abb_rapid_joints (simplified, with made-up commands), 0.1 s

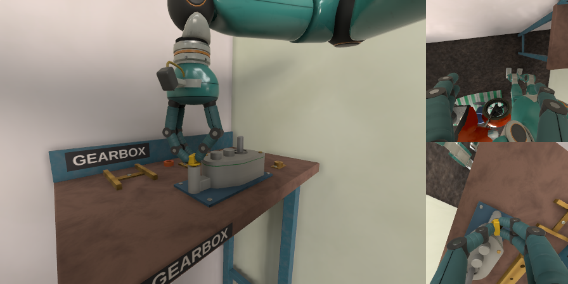R joints 112 77 -74 123 98 -87 34, 436 -193 79, 2 -1 -100, 78 62 1, 4, tips 0 -11 145, 12 11 146, -12 10 146. L joints 37 139 17 100 -38 102 -61, 366 329 344, 0 0 -100, 0 -100 0, 126, tips 0 75 145, 12 -74 147, -12 -74 147. Torso joints 370. Base. Head -34 10. Camera 170 -52 150, 81 -56 -17, -57 -82 0
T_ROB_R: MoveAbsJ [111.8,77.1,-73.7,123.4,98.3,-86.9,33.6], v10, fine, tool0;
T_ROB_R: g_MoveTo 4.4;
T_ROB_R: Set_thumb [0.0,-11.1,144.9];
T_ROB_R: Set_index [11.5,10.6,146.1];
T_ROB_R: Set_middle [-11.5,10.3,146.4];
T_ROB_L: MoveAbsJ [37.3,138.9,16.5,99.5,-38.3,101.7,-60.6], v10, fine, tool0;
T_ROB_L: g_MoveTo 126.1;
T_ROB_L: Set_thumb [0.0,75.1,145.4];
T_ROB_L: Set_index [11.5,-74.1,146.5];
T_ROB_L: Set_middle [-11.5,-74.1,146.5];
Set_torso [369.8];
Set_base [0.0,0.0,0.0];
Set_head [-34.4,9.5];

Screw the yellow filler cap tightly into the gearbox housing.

T_ROB_R: MoveAbsJ [111.7,76.7,-73.9,123.1,98.5,-87.0,56.5], v20, fine, tool0;
T_ROB_R: g_MoveTo 0.0;
T_ROB_R: Set_thumb [0.0,11.7,132.2];
T_ROB_R: Set_index [11.5,-7.3,137.4];
T_ROB_R: Set_middle [-11.5,-10.9,135.6];
T_ROB_L: MoveAbsJ [37.3,138.8,16.5,99.5,-38.4,101.7,-60.6], v10, fine, tool0;
Set_base [-0.1,0.1,0.0];
